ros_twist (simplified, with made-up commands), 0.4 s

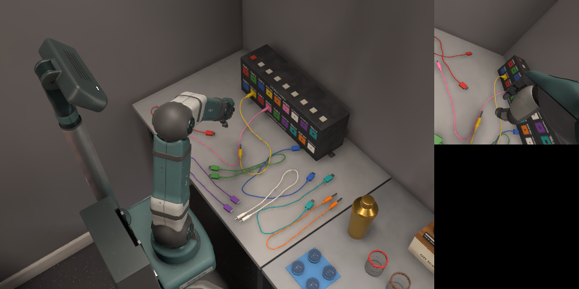R 454 329 215, 9 1 -100, 74 67 7, 12, tips 16 28 124, 16 67 125, 7 43 74. Base. Camera -115 -640 1497, 29 55 -78, 84 -54 -6

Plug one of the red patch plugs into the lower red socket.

twist: {linear: {x: 0.023, y: 0.242, z: -0.109}, angular: {x: -0.20, y: -0.29, z: 0.68}}
gripper: {position: 0.017}
thumb: {thumb_x: 0.000, thumb_y: 0.000, thumb_z: 0.000}
index: {index_x: 0.000, index_y: 0.000, index_z: 0.000}
middle: {middle_x: 0.000, middle_y: 0.000, middle_z: 0.000}
cmd_vel: {linear: {x: 0.000, y: 0.000}, angular: {z: 0.000}}
